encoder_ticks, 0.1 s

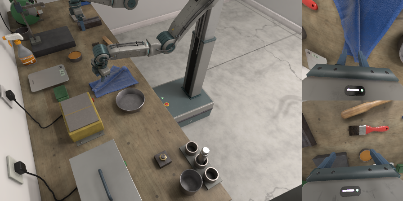R joints 46 0 67 0 -113 0, 724 -240 184, 0 0 -100, 0 100 0, 110. L joints 40 -1 61 15 -92 20, 737 180 86, 13 -26 -96, -29 91 -29, 34. Torso joints 945. Camera 818 1046 910, -26 -56 -79, -91 42 0
2573,2048,2805,2047,767,2047,110,2498,2041,2743,2214,999,2274,34,945

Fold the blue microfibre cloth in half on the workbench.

2573,2048,2806,2047,767,2047,110,2477,1985,2781,2181,868,2485,34,945
